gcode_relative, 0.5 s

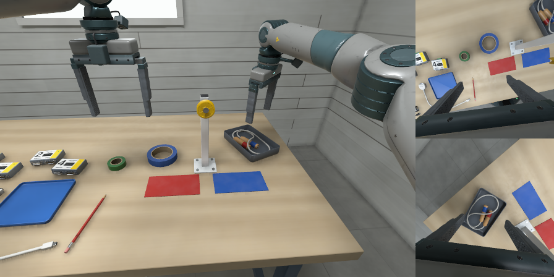R 813 -170 165, 9 1 -100, -76 64 -6, 120. L 609 236 259, 0 0 -100, 0 -100 0, 128. Camera 146 3 468, 85 2 -53, 2 -100 0

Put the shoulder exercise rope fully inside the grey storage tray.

T1 G91 G1 X0.5 Y-0.1 Z0.3 A0.0 B-0.4 C0.0 S119.7
